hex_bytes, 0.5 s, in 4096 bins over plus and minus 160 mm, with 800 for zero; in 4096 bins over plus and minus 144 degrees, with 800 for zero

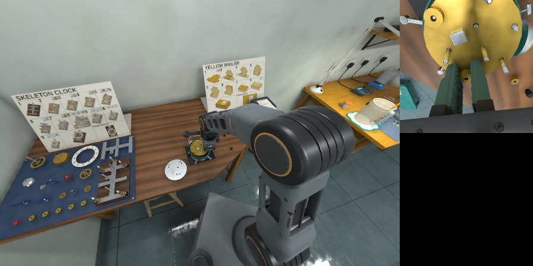R 38 571 356, -1 100 0, -10 0 99, 14. Base. Head 17 52. Camera 643, 0 79 61, 100 0 0

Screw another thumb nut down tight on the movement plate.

800800800800800800B1C800800800800800
